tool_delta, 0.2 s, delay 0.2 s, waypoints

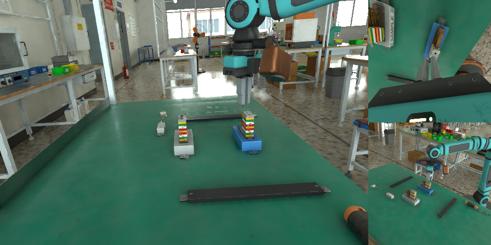R 156 174 658, -1 100 0, 85 0 52, 8. Base. Camera 314, -2 33 94, 100 6 0

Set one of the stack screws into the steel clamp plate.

R486508505500499500492 B500501500
